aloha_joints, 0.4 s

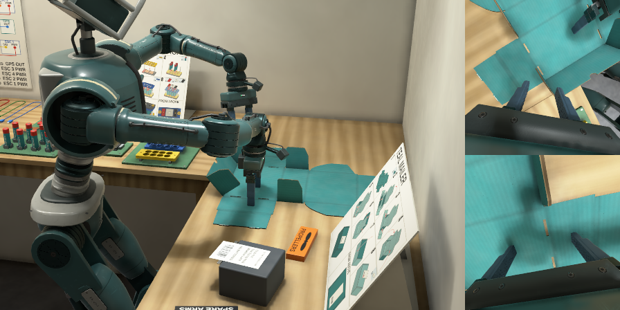R joints 83 5 -102 78 86 -77 86, 454 40 15, 0 0 -100, -20 -98 0, 110. L joints 106 70 -111 112 99 -70 -17, 428 286 121, 10 -22 -97, -83 -56 4, 52. Torso joints 407. Base. Camera 352 -1515 779, 2 92 -38, 100 -3 0
[1.852, 1.215, -1.942, 1.951, 1.733, -1.216, -0.289, 0.47, 1.454, 0.081, -1.775, 1.358, 1.501, -1.340, 1.502, 1.00, 0.407, 0.000, 0.000, 0.000]

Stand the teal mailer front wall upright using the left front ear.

[1.833, 1.218, -1.957, 2.057, 1.548, -1.156, 0.144, 0.55, 1.425, 0.072, -1.789, 1.331, 1.485, -1.307, 1.488, 1.00, 0.406, 0.000, 0.000, 0.000]
